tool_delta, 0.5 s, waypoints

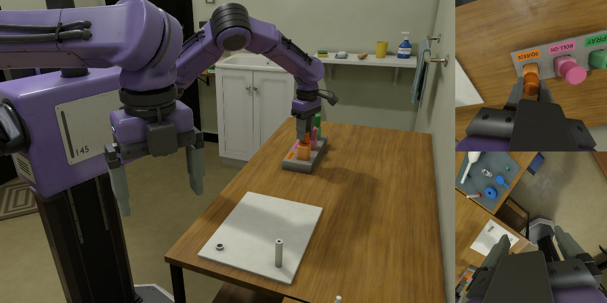R -101 266 433, 0 100 0, -89 0 -46, 94. L 239 471 1115, 0 100 0, 74 0 67, 31. Base. Camera 595, -1 43 90, 100 3 0

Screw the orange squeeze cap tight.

R500500500 L500499500500500640495 B500500500
